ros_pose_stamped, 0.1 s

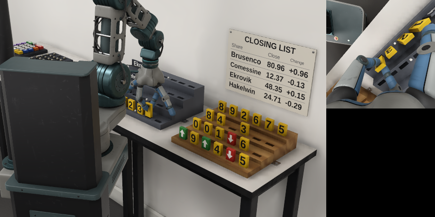R 465 -105 29, 3 4 -100, 82 -58 0, 8, tips 0 -14 158, 124 0 138, 0 13 158, -124 0 138. Base. Camera -1149 -449 764, 90 16 -41, 18 -98 1
pose: {position: {x: 0.4646, y: -0.1054, z: 0.0293}, orientation: {x: -0.887, y: -0.460, z: -0.025, w: 0.012}}
gripper: {position: 0.0078}
thumb: {thumb_x: 0.0000, thumb_y: -0.0142, thumb_z: 0.1576}
index: {index_x: 0.1238, index_y: 0.0000, index_z: 0.1378}
middle: {middle_x: 0.0000, middle_y: 0.0127, middle_z: 0.1583}
ring: {ring_x: -0.1239, ring_y: 0.0000, ring_z: 0.1377}
base: {forward: 0.0000, left: 0.0000, turn_left: 0.000}

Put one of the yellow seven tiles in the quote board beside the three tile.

pose: {position: {x: 0.4640, y: -0.1055, z: 0.0207}, orientation: {x: -0.887, y: -0.461, z: -0.025, w: 0.012}}
gripper: {position: 0.0000}
thumb: {thumb_x: 0.0000, thumb_y: -0.0097, thumb_z: 0.1553}
index: {index_x: 0.1239, index_y: 0.0000, index_z: 0.1377}
middle: {middle_x: 0.0000, middle_y: 0.0058, middle_z: 0.1549}
